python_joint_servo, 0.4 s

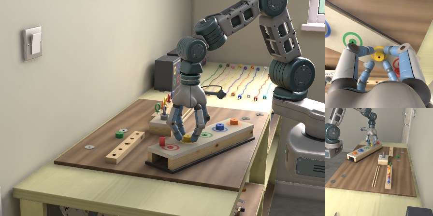R joints 38 -80 20 107 0 54 -6, 469 146 92, 0 0 -100, 67 74 0, 42, tips 0 -31 157, 31 0 158, 0 31 157, -31 0 158. Torso joints 567. Base. Camera 112 1625 614, 27 -92 -28, -96 -29 3
arm.servo_j([0.665, -1.393, 0.341, 1.864, -0.002, 0.937, -0.103])
arm.gripper.move(0.042)
arm.move_thumb(0.000, -0.031, 0.157)
arm.move_index(0.031, 0.000, 0.158)
arm.move_middle(0.000, 0.031, 0.157)
arm.move_ring(-0.031, 0.000, 0.158)
torso.move(0.567)
base.move(0.000, 0.000, 0.000)

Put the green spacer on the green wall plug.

arm.servo_j([0.642, -1.249, 0.394, 1.725, -0.003, 1.024, -0.223])
arm.move_index(0.030, 0.000, 0.158)
